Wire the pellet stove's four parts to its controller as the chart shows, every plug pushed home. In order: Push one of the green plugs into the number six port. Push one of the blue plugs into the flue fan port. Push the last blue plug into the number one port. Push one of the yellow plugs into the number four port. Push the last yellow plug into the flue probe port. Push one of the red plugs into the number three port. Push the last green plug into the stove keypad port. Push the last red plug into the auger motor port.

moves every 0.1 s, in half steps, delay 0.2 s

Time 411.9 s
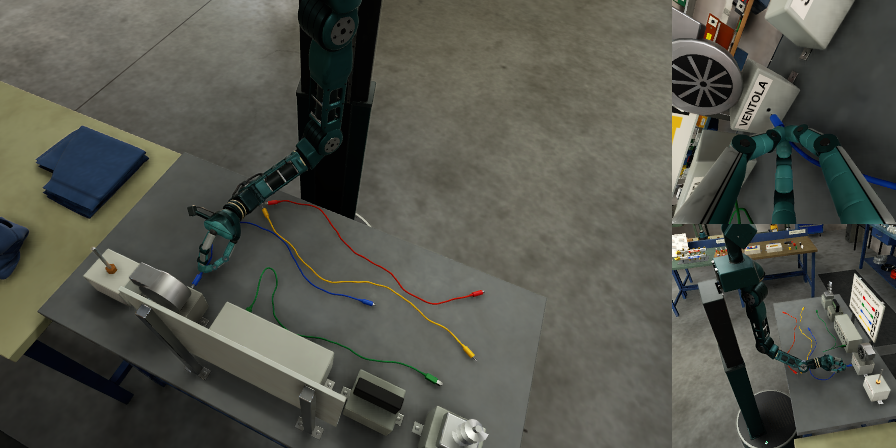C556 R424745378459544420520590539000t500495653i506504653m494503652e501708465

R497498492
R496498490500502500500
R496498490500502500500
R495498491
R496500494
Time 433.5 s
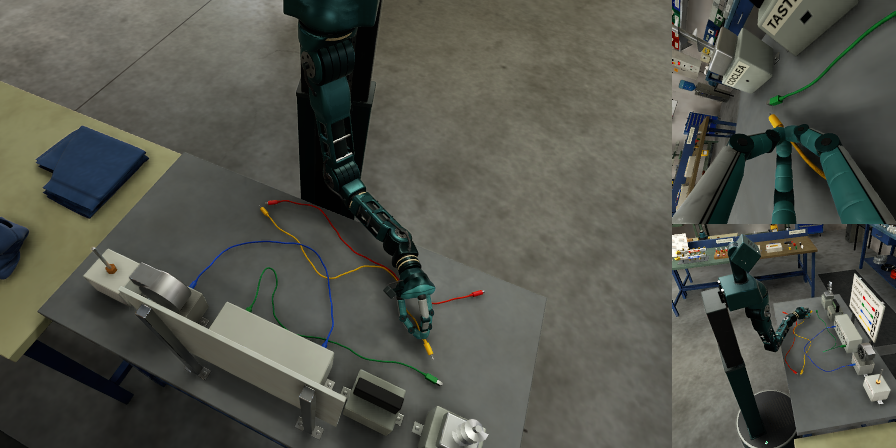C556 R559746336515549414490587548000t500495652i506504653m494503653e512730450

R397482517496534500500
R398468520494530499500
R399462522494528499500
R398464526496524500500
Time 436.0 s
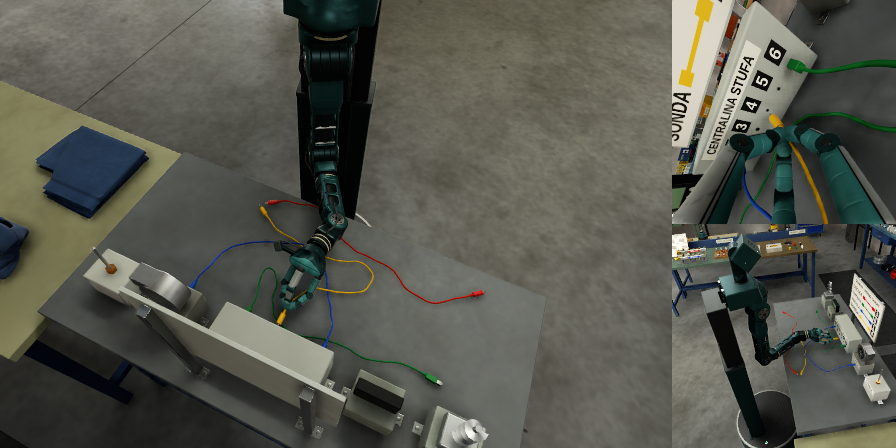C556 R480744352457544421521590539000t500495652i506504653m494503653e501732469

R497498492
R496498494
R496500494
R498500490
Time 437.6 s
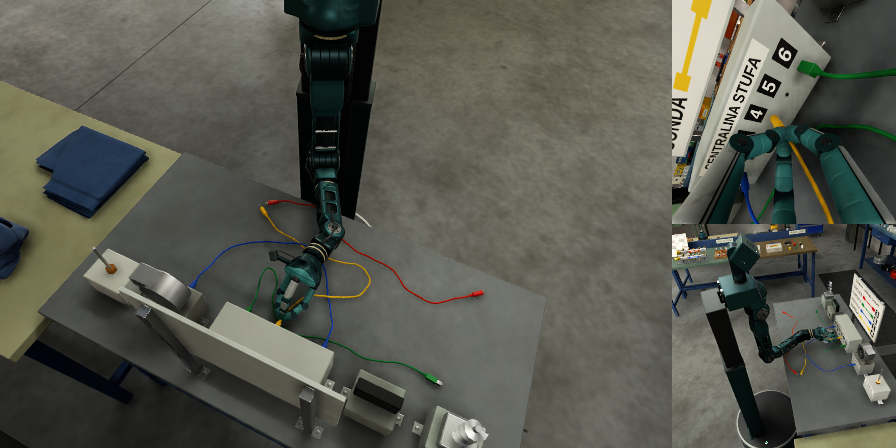C556 R478744346456545422521589539000t500495652i506504652m494503653e502732463

R496500490i465480467m536479465
R498500499t500520486i473485478m527484476
R500498500t500502496i493496493m507496492
R502496501t500488500i508504500m492505499
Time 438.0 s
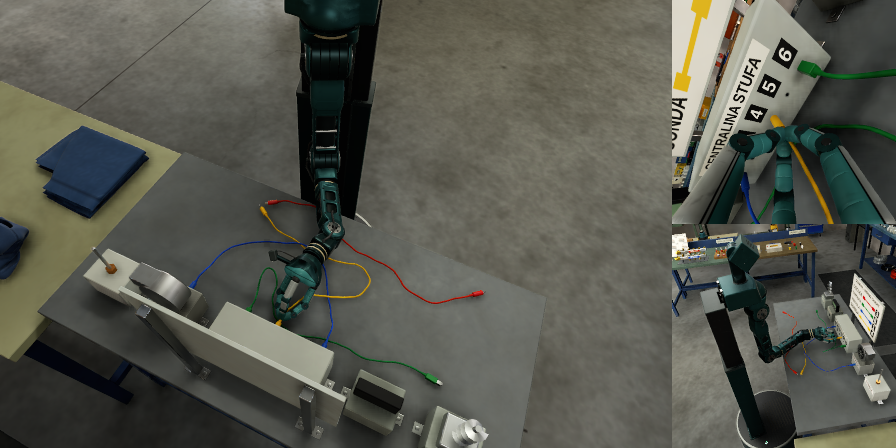C556 R478744346456545422521589539000t500495652i506504652m494503653e502732464

R504490506t500486501i510506501m489506500
R503482512t500494502i505503502m495503501
R506468518498500499500t500496501i505503501m494503501
R506460518496500494500t500498500i503502500
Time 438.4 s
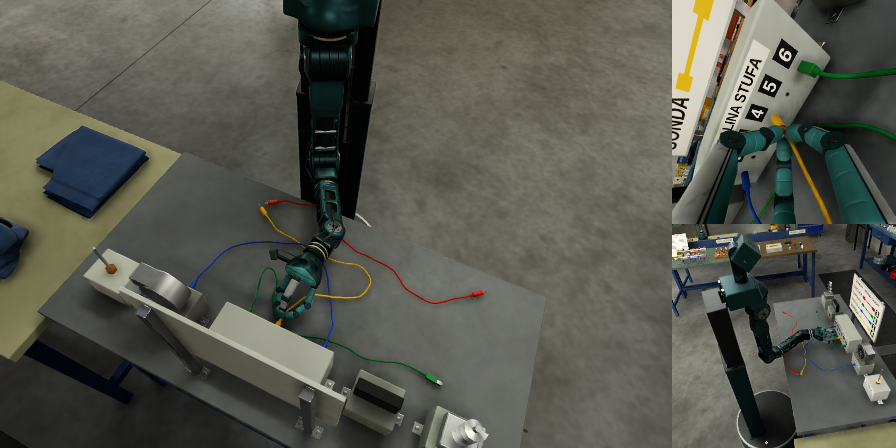C556 R478743347456544422522590539014t500484652i513508652m487508652e502732465

R502464516490502487500m498501500
R496472514482504481500
R491478516478506475500t500499500
R489480517475506472500
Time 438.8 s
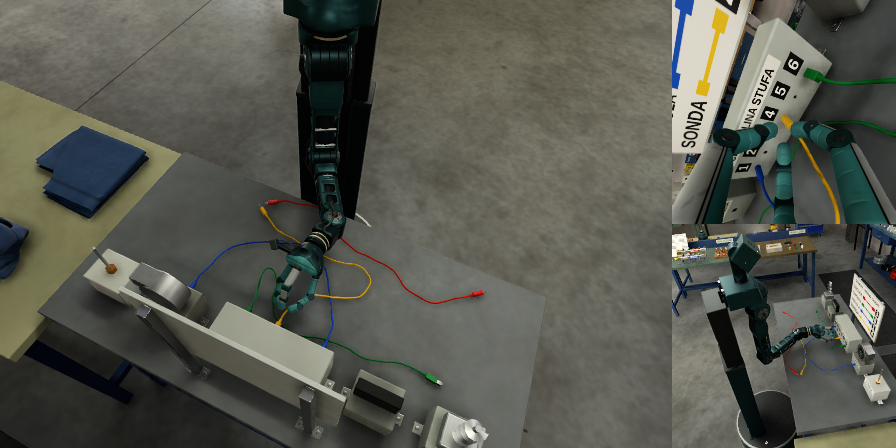C556 R479736350458543420527590534021t500482652i516509653m484509653e501732468

R489482517474506469500
R489484517474504469500
R489484517474504469500
R489486517474506469500
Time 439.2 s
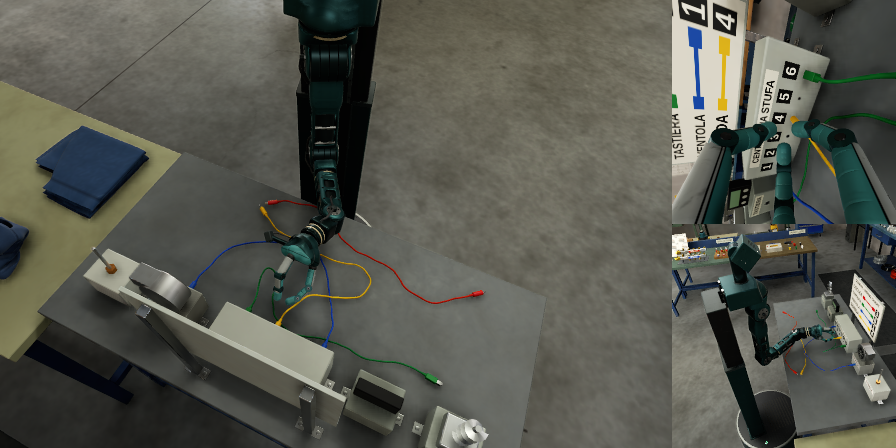C556 R477732353463537415546587517021t500481652i517510653m484509653e501732472

R489486517474506469500
R489486517473506471500
R489486517473504471500
R488488519473504471500
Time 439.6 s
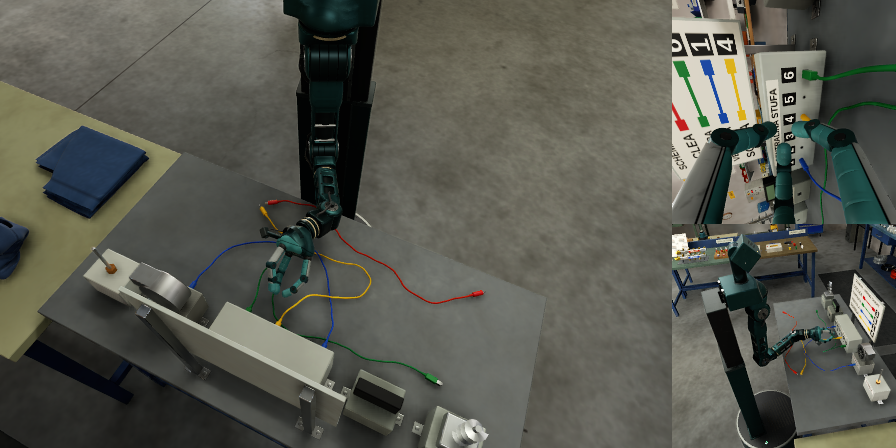C556 R475729357467528410565576500022t500481652i517510653m484509653e501732475

R488488519473506471500
R488486519473506471500
R490486518472506473500
R488486519472506473500
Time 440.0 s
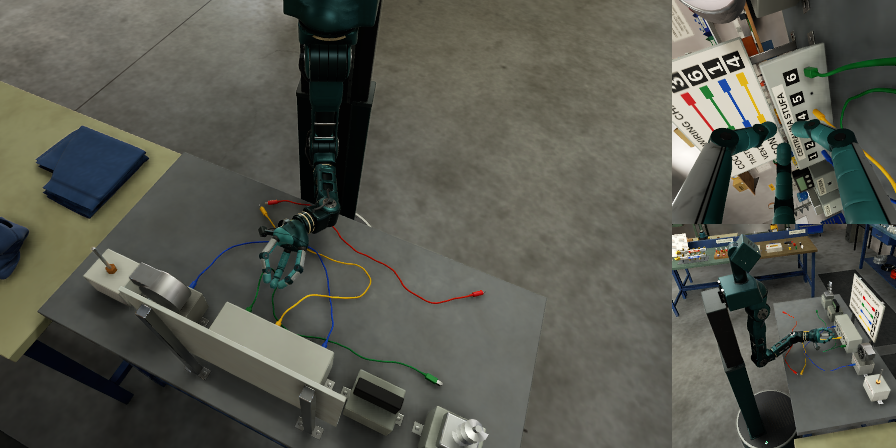C556 R472726360469517407578560484022t500481652i517510653m484509653e501731478

R488486519470506472500
R488484519470506472500
R488484519470506474500
R488484519469506476500
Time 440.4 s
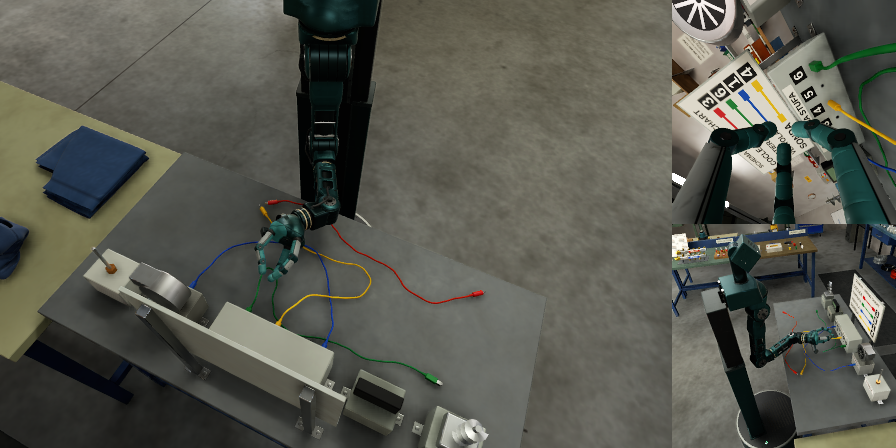C556 R470722364467504406587539471022t500481652i517510653m484509653e501731480

R488484519469506476500
R490484519470504474500
R489482521470504474500
R489484521469506476500
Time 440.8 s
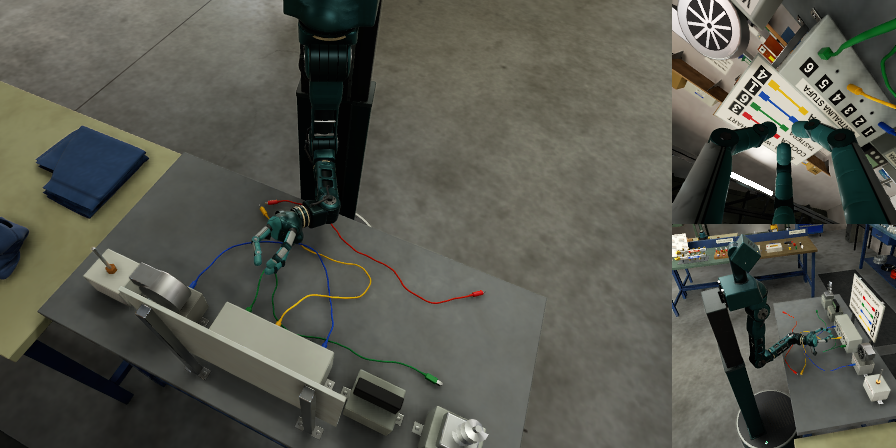C556 R467718368463489408591515462022t500481652i517510653m484509653e501731481

R489484521469508476500
R489486521469506476500
R487486521468506478500
R489488521468506478500
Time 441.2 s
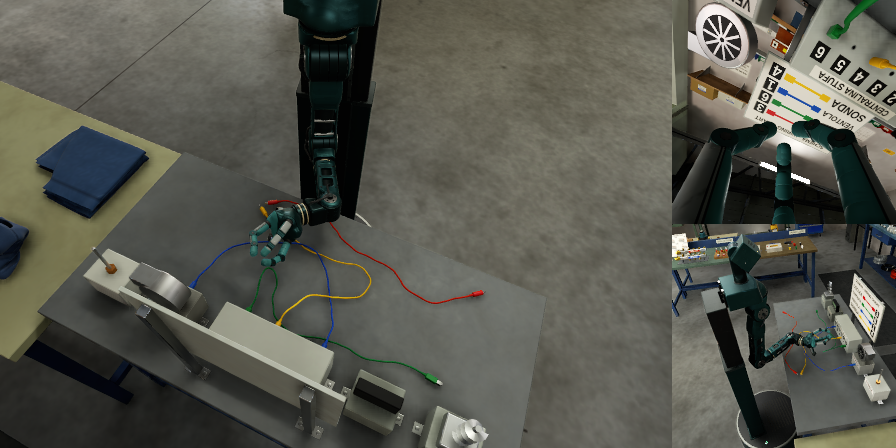C556 R465715373456477413590490457022t500481652i517510653m484509653e500731481

R489490521468508478500
R489492521469508476500
R489494521468506478500
R491494522468506478500
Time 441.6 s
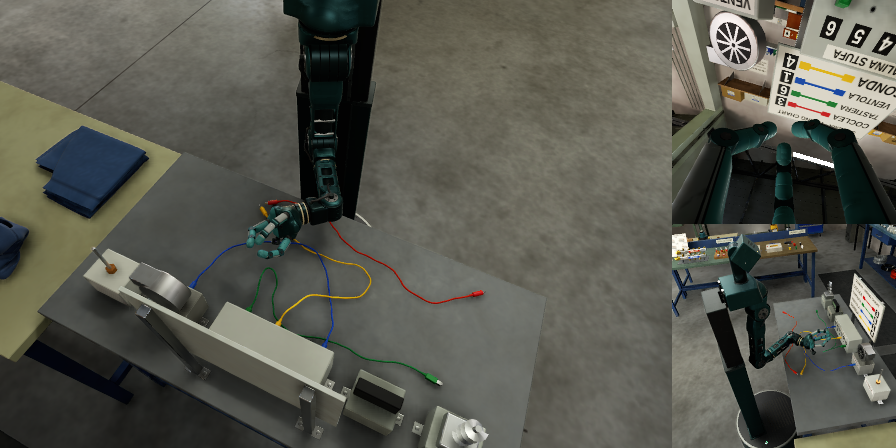C556 R462712378448466422584466458022t500481652i517510653m484509653e500731480

R490498524468508478500
R491500522466508477500
R491504522466508477500
R492504523468508478500
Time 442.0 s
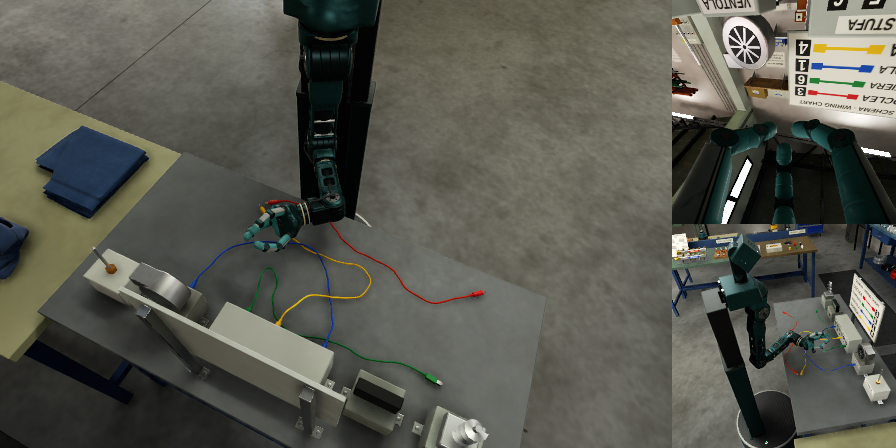C556 R460711383438458434575444464022t500481652i517510653m484509653e500731480

R492508523468508478500
R492508523468510478500
R493512521468510478500
R495514522468510478500
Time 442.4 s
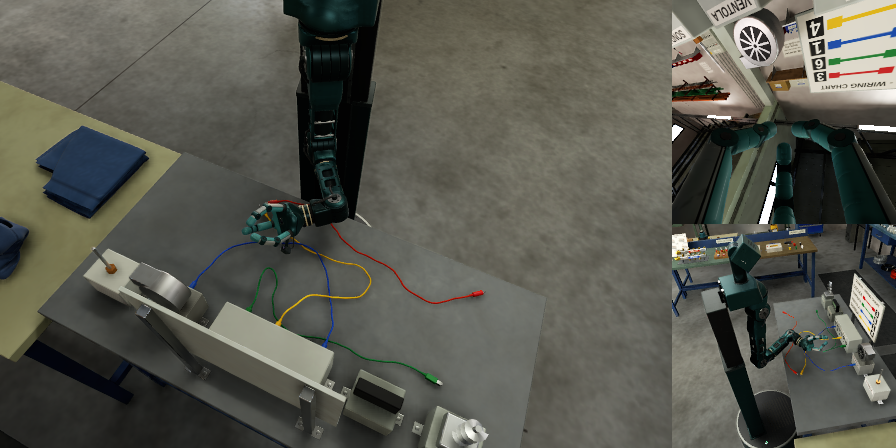C556 R458712388427455448563426476022t500481652i517510653m484509653e499731478

R495516522468510478500
R497516523467512480500
R497518523467512480500
R497518523469512480500
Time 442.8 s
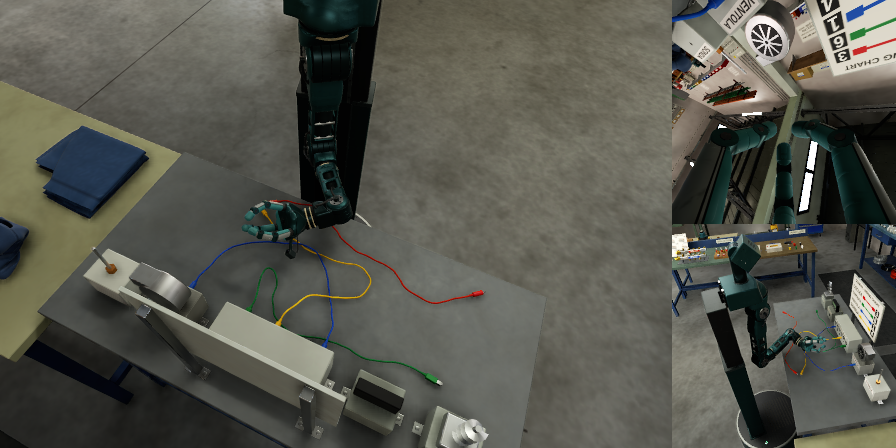C556 R456715393417457464549413490022t500481652i517510653m484509653e500731476

R497520523470512479500
R499520523468514478500
R501520522467514480500
R502522520467514480500
